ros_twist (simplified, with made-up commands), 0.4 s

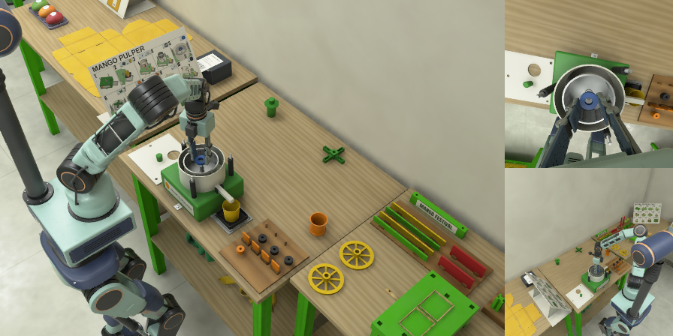R 412 1 958, 0 0 -100, 44 -90 0, 38. Base. Camera -288 -1111 2264, 44 53 -72, 77 -64 0

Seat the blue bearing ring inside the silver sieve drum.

twist: {linear: {x: 0.000, y: 0.000, z: -0.027}, angular: {x: 0.00, y: 0.00, z: 0.00}}
gripper: {position: 0.028}
cmd_vel: {linear: {x: 0.000, y: 0.000}, angular: {z: 0.000}}
